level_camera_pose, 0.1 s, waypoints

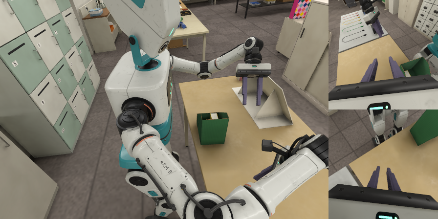R 255 607 285, -24 95 20, 61 -1 79, 26. L 322 496 579, -16 67 -73, -98 0 22, 42. Base. Camera 776, -7 65 76, 99 11 0
R564652321476595520561499579026 L581624395484567427402500522042 B500500500

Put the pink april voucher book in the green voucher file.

L586623411501567426400500499042
